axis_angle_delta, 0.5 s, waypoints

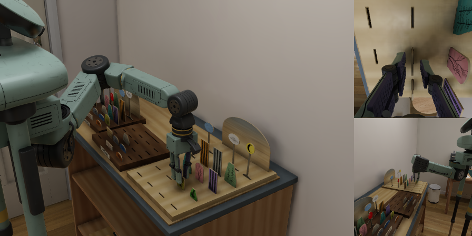R 574 -167 76, 0 0 -100, 99 -17 0, 24. Base. Camera -196 -957 784, 62 66 -42, 73 -68 1

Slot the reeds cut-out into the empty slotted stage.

position: 0.0 0.0 -1.2; rotation: -0.75 -0.54 -0.37 0.1; gripper: 0.0
base: -0.1 0.0 0.0
